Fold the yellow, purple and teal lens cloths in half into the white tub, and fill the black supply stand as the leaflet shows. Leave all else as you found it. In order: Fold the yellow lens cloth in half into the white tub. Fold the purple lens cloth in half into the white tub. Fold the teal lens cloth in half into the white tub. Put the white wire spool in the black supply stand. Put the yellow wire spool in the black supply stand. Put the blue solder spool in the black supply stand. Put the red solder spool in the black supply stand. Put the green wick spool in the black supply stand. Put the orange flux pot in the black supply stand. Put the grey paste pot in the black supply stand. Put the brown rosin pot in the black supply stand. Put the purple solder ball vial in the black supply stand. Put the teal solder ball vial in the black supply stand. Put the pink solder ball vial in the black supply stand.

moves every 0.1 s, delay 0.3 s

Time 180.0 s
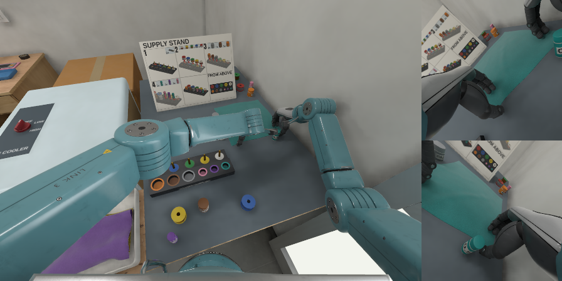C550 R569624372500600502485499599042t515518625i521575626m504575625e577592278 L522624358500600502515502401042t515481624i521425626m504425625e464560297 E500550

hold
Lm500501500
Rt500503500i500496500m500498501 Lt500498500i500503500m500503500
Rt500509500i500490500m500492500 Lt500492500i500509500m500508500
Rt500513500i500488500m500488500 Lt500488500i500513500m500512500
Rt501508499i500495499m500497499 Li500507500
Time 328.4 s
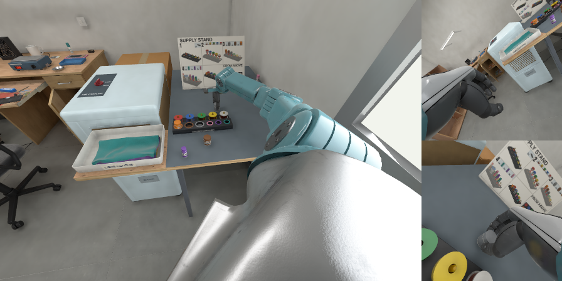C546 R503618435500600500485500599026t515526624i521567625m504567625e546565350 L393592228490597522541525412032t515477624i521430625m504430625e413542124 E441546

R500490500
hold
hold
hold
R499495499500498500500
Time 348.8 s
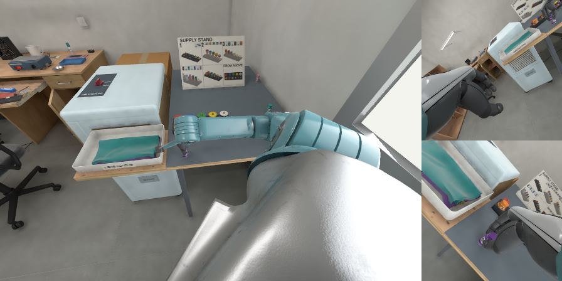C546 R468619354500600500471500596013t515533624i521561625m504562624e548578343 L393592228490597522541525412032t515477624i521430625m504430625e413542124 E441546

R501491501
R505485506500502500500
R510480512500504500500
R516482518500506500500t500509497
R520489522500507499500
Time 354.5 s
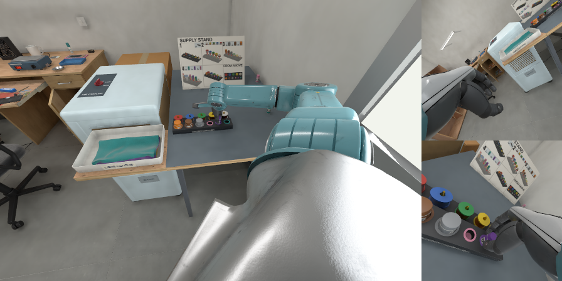C546 R503617402504600504515495599015t514532624i521561625m504562625e564557345 L393592228490597522541525412032t515477624i521430625m504430625e413542124 E441546

Rt500497500i500503500m500504500
Rt500495500i500505500m500504500
Rt501496500
Ri500503500
hold
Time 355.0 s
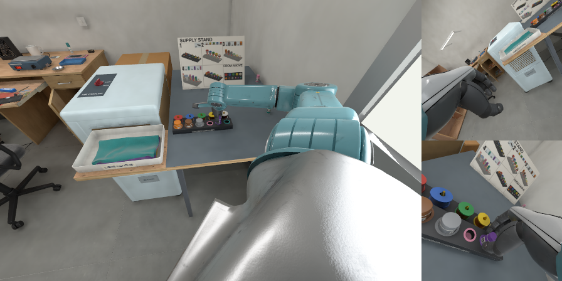C546 R503617402504600504515495599022t514528624i521565625m504566625e564557345 L393592228490597522541525412032t515477624i521430625m504430625e413542124 E441546

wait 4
R500494500
R500489500
R500487500
R501487500
R500487500
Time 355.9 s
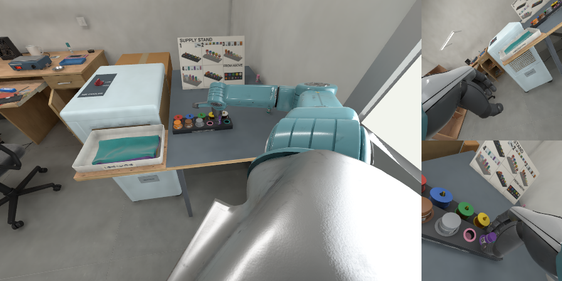C546 R503614402504600504515495599027t515526624i521568625m504568625e564556345 L393592228490597522541525412032t515477624i521430625m504430625e413542124 E441546

R500488500
R500492500
hold
hold
R507495503t500497500i500503500m500503500
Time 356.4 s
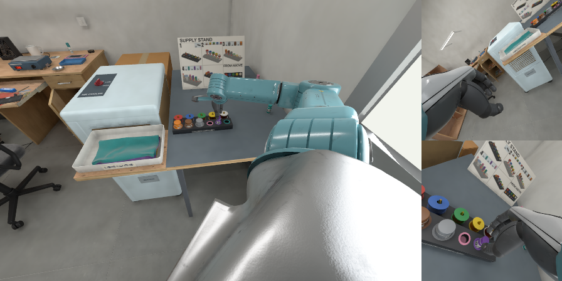C546 R503608402504600504515495599027t515526624i521568625m504568625e565556345 L393592228490597522541525412032t515477624i521430625m504430625e413542124 E441546

R516491506t500494500i500506500m500506500
R526492509
R533495512
R537497514500501500500
R537499515500502500500e512509486
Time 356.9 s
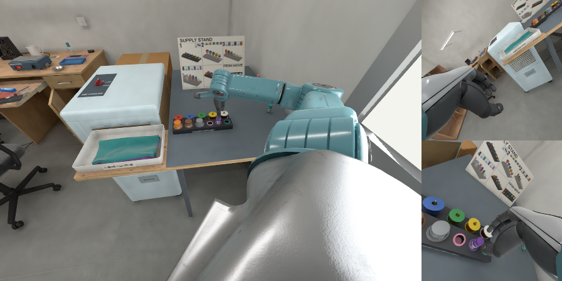C546 R508606403504600504515496599034t515522624i521572625m504572625e568560341 L393592228490597523541525412032t515477624i521430625m504430625e413542124 E441546

R537500515499503500500e510505489
R536501516499504501500e508504491
R536501516500504501500
R536501516500504501500
R536500516499504501500
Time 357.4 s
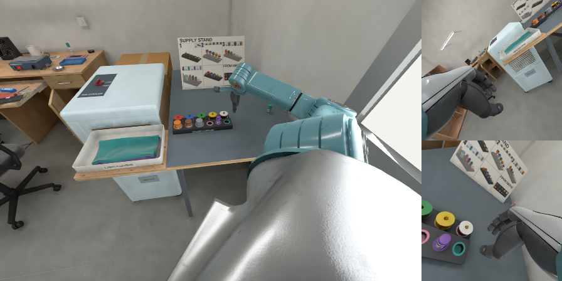C546 R527605411503600503518497598039t515520624i521574625m504574625e574565334 L393593228490597523541525412032t515477624i521430625m504430625e413542124 E441546

R536501516499504500500
R535501517499504500500
R535501516500504501500
R536501516500503501500
R537502516500502500500
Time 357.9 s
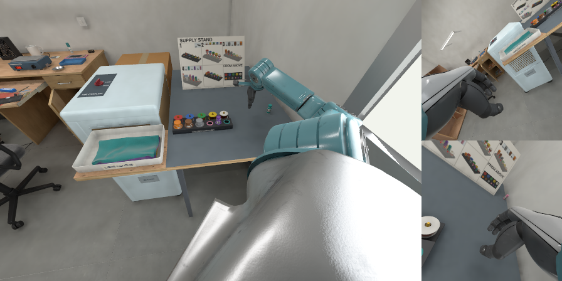C546 R548605421501600500526500596039t515520624i521574625m504574625e576566333 L393592228490597523541525412032t515477624i521430625m504430625e413542124 E441546

R536502516
R534504514500501500500e499491505
R529508512
R522511509
R513513505
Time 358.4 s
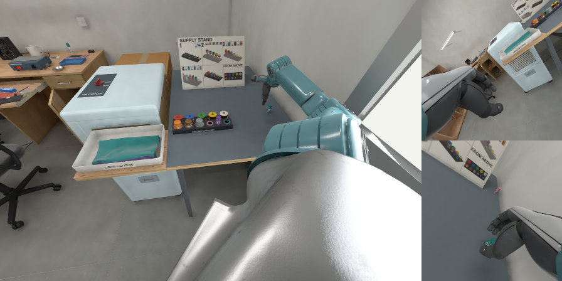C546 R567607429499600499529501596039t515520624i521574625m504574625e575564335 L393592228490597523541525412032t515477624i521430625m504430625e413542124 E441546

R505512502
R501508500
hold
hold
hold
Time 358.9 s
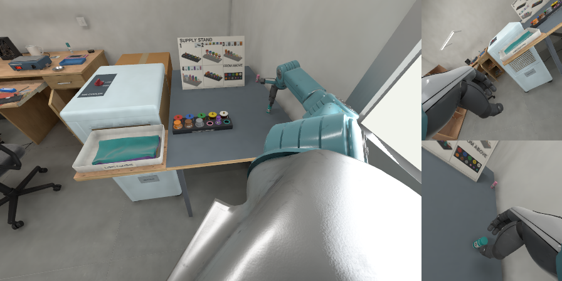C546 R574612432500600500530501595039t515520624i521574625m504574625e573564336 L393593228490597522541525412032t515477624i521430625m504430625e413542124 E441546

R501503500
R502507500
R501511501
R500513500
R500511500
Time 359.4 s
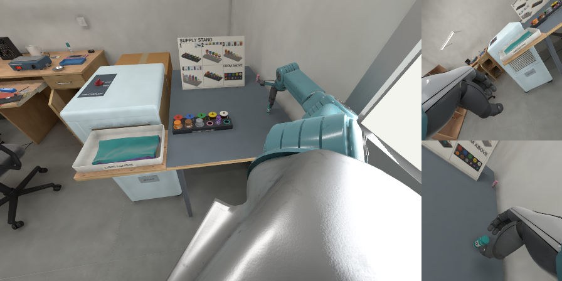C546 R574614432500600500530500595039t515520624i521574625m504574625e573564336 L393593228490597522541525412032t515477624i521430625m504430625e413542124 E441546

R501509500
R500507500
R500505500
hold
hold
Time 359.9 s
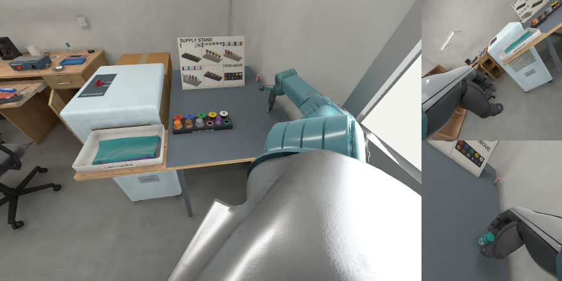C546 R574620432500600500530500595039t515520624i521574625m504574625e572566336 L393593228490597522541525412032t515477624i521430625m504430625e413542124 E441546

hold
Rt500506500i500495500m500495500
Rt500512500i500490500m500490500
Rt500512500i500489500m500489500
Ri500492500
Rt501503500i500498500m500499500
Rt501506498i499496498m500499499
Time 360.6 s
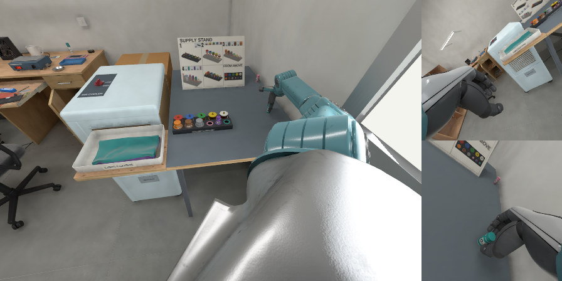C546 R574620432500600500530500595025t515527624i521567625m504567625e572566336 L393593228490597522541525412032t515477624i521430625m504430625e413542124 E441546

Rt501507497
Rt500503499i500498499
Ri500496500
Rt500502500
hold
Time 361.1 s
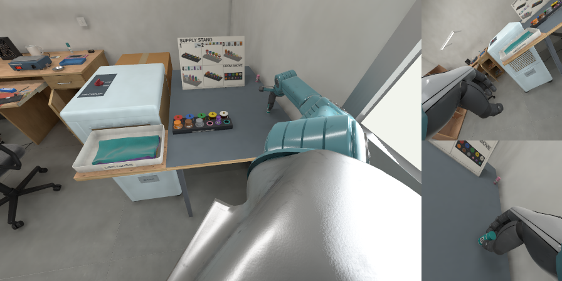C546 R574620432500600500530500595015t515533623i521563625m504562624e572566336 L393593228490597522541525412032t515477624i521430625m504430625e413542124 E441546

Rt501504499
Rt501505499m500499501
Ri500496499
Rt501506499
Ri500495499m500498500
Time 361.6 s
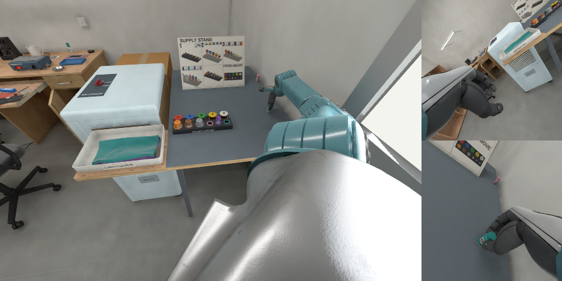C546 R574620432500600500530500595015t515532624i521562625m504562624e572566336 L393593228490597522541525412032t515477624i521430625m504430625e413542124 E441546

hold
Rt501506498i499494498m500498499
Rt501507498i499493498
hold
hold
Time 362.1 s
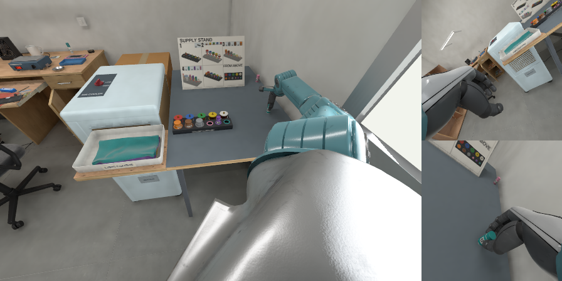C546 R574620432500600500530500595014t515533624i521562626m504561625e572566336 L393593228490597522541525412032t515477624i521430625m504430625e413542124 E441546

Rm500499500
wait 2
R500499500
R500497500
R500495500
R500493500
R500492500
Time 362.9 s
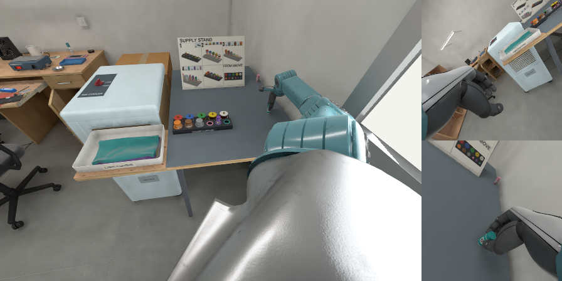C546 R574619432500600500530500595013t515533624i521562626m504560625e572566336 L393593228490597522541525412032t515477624i521430625m504430625e413542124 E441546

R498491500
R492485496
R484479492500499500500
R476482487
R471489485500498500500t500509498i500493498
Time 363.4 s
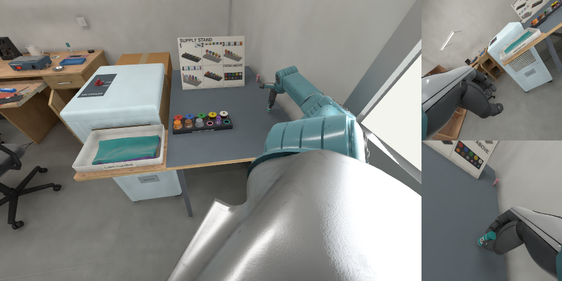C546 R572613431500600500530500596013t515533624i521562626m504560625e573565335 L393593228490597522541525412032t515477624i521430625m504430625e413542124 E441546

R469496483500498500500t501510498i500492498e507504491
R468499482500498500500m500498499
R469500480499498500500i499492497
R469500480499497500500
R469500481
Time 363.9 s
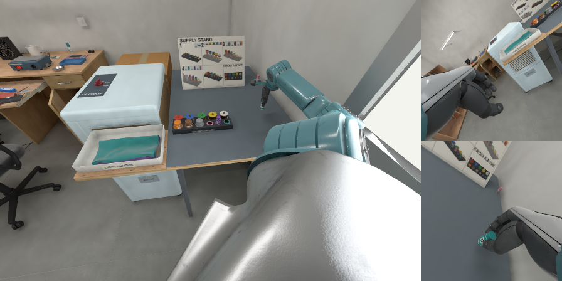C546 R558609423500600501527499596013t514533624i522562626m504560625e577567331 L393592228490597522541525412032t515477624i521430625m504430625e413542124 E441546

R468500481499498501500
R468499482500497501500
R468500482500497500500t502508497i500493498m500499500
R467500484499498500500t501507498e497497505
R467499486499498500500e496495508
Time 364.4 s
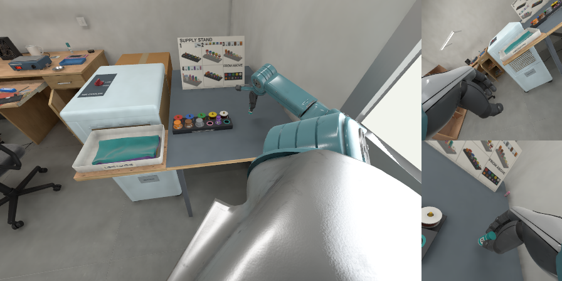C546 R539608411500600501522499598013t514533624i521562625m504560625e577570328 L393592228490597522541525412032t515477624i521430625m504430625e413542124 E441546

R466500488500498500500t501508498e493495511
R466501490500498501500t502510498i499492498e491494512
R471502494499498501500t502510497
R478505497
R485507498500499500500
